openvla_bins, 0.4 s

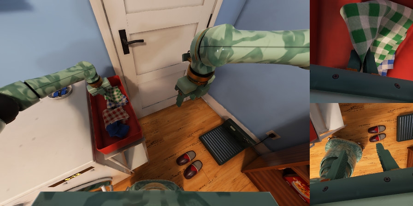R 122 -12 406, -3 54 84, 88 -39 28, 59. L -294 -39 650, 10 53 84, 85 -49 21, 7. Base. Head 0 52. Camera 1297, 0 -62 -78

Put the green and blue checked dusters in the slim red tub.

128 128 128 128 128 128 136 123 131 131 122 123 130 12 128 128 128 128 128
